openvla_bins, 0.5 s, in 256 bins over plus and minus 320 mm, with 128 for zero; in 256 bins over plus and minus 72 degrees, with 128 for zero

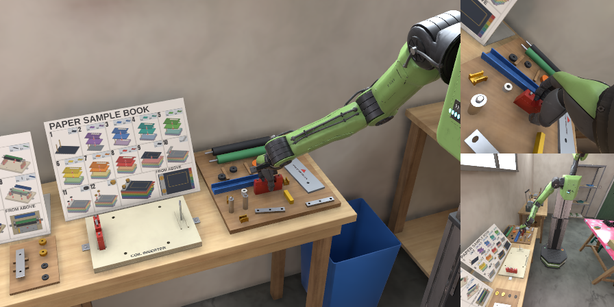R 118 92 1593, 15 78 61, -30 -55 78, 27, tips 15 26 124, 24 68 125, 6 68 125, -10 40 66. Base. Camera 1052, -1 -81 -58

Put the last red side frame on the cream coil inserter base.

128 128 128 127 128 128 45 128 130 128 128 127 128 128 126 128 128 128 128 128 128 128
